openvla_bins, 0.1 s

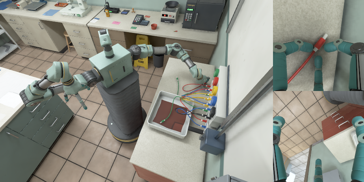R -341 44 873, 8 60 79, 99 -11 -2, 142, tips 0 -82 147, 71 41 147, -71 41 147. L 656 -73 1395, 61 33 72, 73 -58 -35, 26, tips 0 21 132, 18 -11 132, -18 -11 132. Base. Camera 1132, -8 -60 -79

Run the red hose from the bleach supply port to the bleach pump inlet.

128 128 128 128 128 128 255 128 128 128 128 128 128 128 128 128 128 129 129 128 128 128 47 128 128 128 128 128 128 128 128 128 128 128 128
